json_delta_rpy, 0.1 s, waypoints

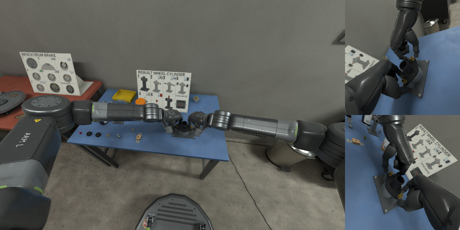R 538 -49 65, 8 7 -99, 75 65 11, 6, tips 15 33 125, 15 63 126, 6 44 75, -10 40 66, -21 39 60. L 539 43 64, 8 -8 -99, -68 73 -11, 10, tips 15 -29 124, 15 -66 125, 6 -44 74, -10 -40 66, -22 -39 59. Base. Head 7 40. Camera 161 10 612, 63 9 -77, 12 -99 -2

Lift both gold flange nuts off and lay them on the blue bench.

{"right": {"position": {"x": 3.5, "y": 2.8, "z": 1.6}, "rotation": {"roll": -3.9, "pitch": 4.2, "yaw": -1.1}, "grip": 0.00, "thumb": {"thumb_x": 0.0, "thumb_y": 7.4, "thumb_z": -0.6}, "index": {"index_x": 0.0, "index_y": 1.0, "index_z": -0.1}, "middle": {"middle_x": -0.1, "middle_y": -0.6, "middle_z": 0.1}, "ring": {"ring_x": -0.1, "ring_y": -0.6, "ring_z": -0.3}, "little": {"little_x": -0.5, "little_y": 0.0, "little_z": -0.2}}, "left": {"position": {"x": 3.0, "y": -2.3, "z": 3.0}, "rotation": {"roll": 4.1, "pitch": 4.3, "yaw": -1.9}, "grip": 0.05, "thumb": {"thumb_x": 0.0, "thumb_y": -3.9, "thumb_z": 0.0}, "index": {"index_x": 0.0, "index_y": 5.7, "index_z": 0.0}, "middle": {"middle_x": -0.1, "middle_y": -0.1, "middle_z": -0.5}, "ring": {"ring_x": -0.1, "ring_y": 0.1, "ring_z": 0.0}, "little": {"little_x": 0.8, "little_y": -0.2, "little_z": 1.7}}, "base": {"forward": 0.2, "left": 0.3, "turn_left": 0.0}, "head": {"pan": -0.2, "tilt": 0.0}}
